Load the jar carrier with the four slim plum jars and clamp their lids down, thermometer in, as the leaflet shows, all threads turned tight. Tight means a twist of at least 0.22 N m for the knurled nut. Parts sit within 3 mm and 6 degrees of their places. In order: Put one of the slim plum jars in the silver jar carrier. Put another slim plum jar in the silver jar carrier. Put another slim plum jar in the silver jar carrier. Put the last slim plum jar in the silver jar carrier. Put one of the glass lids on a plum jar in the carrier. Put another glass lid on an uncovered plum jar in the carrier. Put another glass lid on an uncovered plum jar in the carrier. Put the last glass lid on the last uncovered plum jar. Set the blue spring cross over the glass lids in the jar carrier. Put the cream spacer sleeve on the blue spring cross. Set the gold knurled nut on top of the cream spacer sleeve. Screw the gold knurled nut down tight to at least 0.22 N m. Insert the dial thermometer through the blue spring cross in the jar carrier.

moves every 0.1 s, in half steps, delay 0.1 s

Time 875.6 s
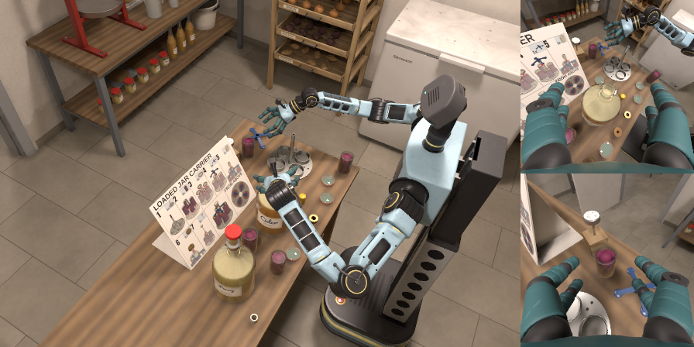C549 R516819591420558486482499598074t519455631i519545632m481545632r481455632e636799596 L523773484501560580597480514112t519566631i519434631m481434631r481566631e572774392

R483522486498510506500
R492512494
hold
R500500500
hold
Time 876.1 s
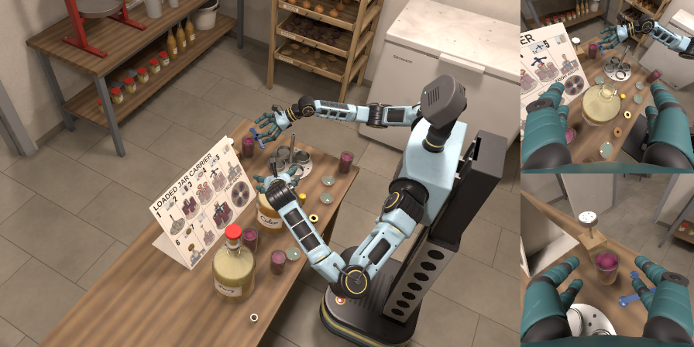C549 R513823590418556489487500599074t519455631i519545632m481545632r481455632e635801593 L523773484501560580597480514112t519566631i519434631m481434631r481566631e572774392

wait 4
R504498501
hold
R504498501
R504498501
hold
hold
R502500501
R494508498
R485520496
R475534495
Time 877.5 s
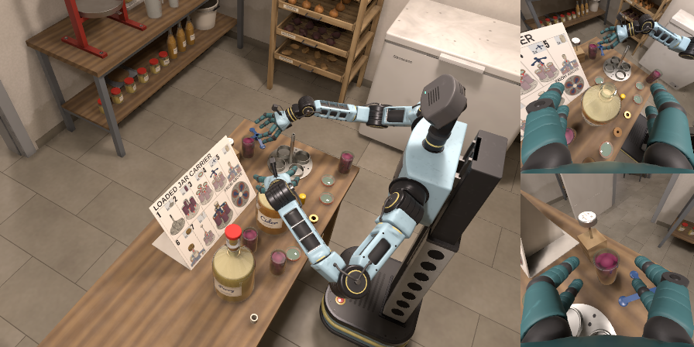C549 R513823590418556489487500599074t519455631i519545632m481545632r481455632e634801593 L523773484501560580597480514112t519566631i519434631m481434631r481566631e572774392

R468544495
R464550494
R464550494
R468546495499502502500
R475540495
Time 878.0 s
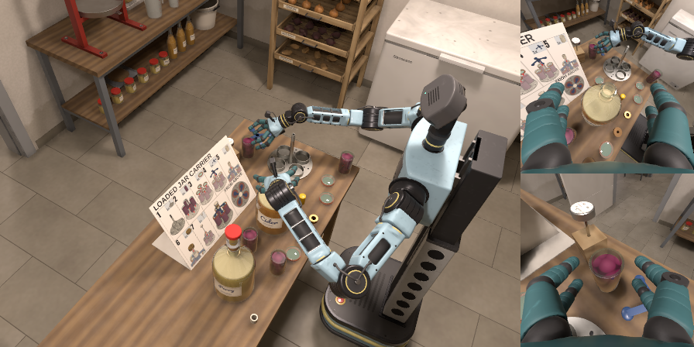C549 R505833588418556489486500599074t519455631i519545632m481545632r481455632e626800586 L523773484501560580597480514112t519566631i519434631m481434631r481566631e572774392

R483528496
R488520498
hold
hold
hold
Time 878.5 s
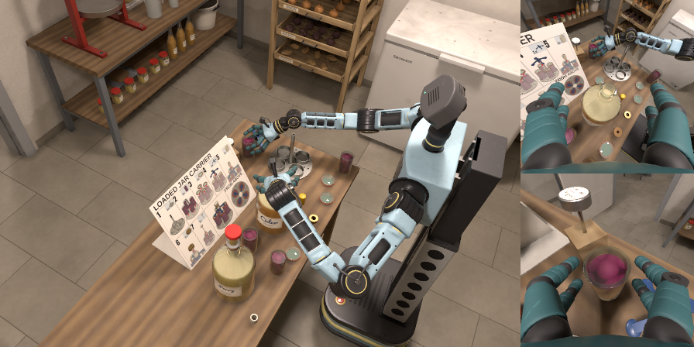C549 R501839588418556489487500599074t519455631i519545632m481545632r481455632e622799583 L523773484501560580597480514112t519566631i519434631m481434631r481566631e573774392

R503498500
hold
Rt500511500i500490500m500490500r500510500
hold
Rt500511499i500490499m500490499r500510499
Ri500489499m500489499r500511499
Rt500499500i500495500m500495500r500505500
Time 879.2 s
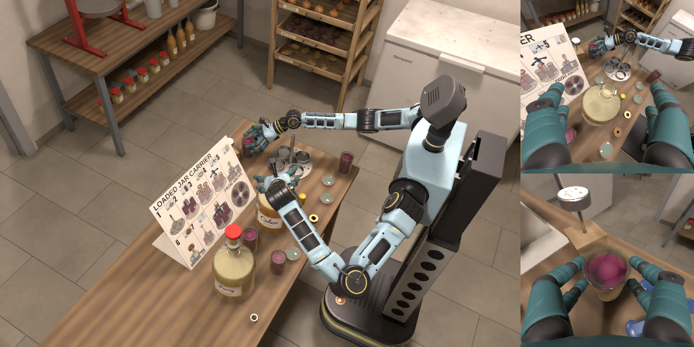C549 R501839588418556489487500599053t519466631i519535631m481535631r481465631e622798583 L523773484501560580597480514112t519566631i519434631m481434631r481566631e572774392

Rt500501500i500499500m500499500r500501500
Rt500513498i500484497m500484497r500517497
Rt500524494i500467489m500467489r500534489
Rt500531490i500457481m500457481r500544481
Rt500529490i500457481
hold
